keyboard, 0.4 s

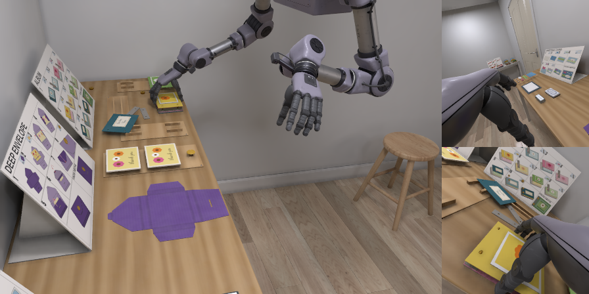R -211 723 1630, -1 100 -6, -96 -3 -29, 96, tips 17 -15 122, 26 102 124, 5 102 123, -16 102 121, -42 110 98. L 173 452 893, -33 87 -36, -12 34 93, 96, tips 15 12 123, 26 -105 124, 5 -106 125, -16 -106 122, -40 -102 103. Base. Camera 752, 1 50 86, 100 -3 0

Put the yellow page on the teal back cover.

R> f4 x9
